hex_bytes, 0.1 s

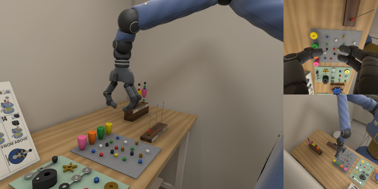R -74 239 748, 2 100 -1, 88 -2 -47, 42, tips 0 -33 159, 15 32 160, -15 31 160. Base. Camera 393, 2 22 97, 100 -7 0

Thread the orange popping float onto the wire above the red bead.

73D75086A800800800B8D800800800800800800800800800800800800
